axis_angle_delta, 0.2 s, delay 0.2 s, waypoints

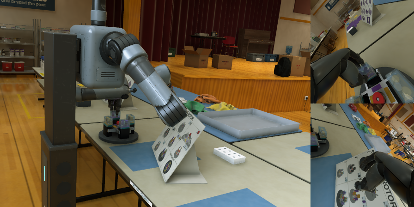R 397 -33 1061, 0 0 -100, 84 54 0, 45, tips 17 16 123, 26 78 125, 6 77 125, -13 40 67. L 318 396 943, 0 0 -100, 0 -100 0, 29, tips 16 -24 123, 26 -70 125, 6 -70 124, -14 -43 56. Base. Camera -389 -1248 1425, 50 84 -23, 86 -50 8

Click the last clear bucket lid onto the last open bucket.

right position: 0.0 0.0 0.0; rotation: 0.75 -0.66 0.01 0.7; gripper: 4.5; thumb: 0.0 0.0 0.0; index: 0.0 0.0 0.0; middle: 0.0 0.0 0.0; ring: 0.0 0.0 -0.1
left position: 0.0 0.0 -0.6; rotation: 0.67 0.73 -0.17 0.4; gripper: 1.5; thumb: 0.6 -3.9 -1.7; index: -0.2 2.1 -0.7; middle: 0.0 2.0 -0.8; ring: 0.0 0.1 0.0
base: 0.0 0.0 0.0
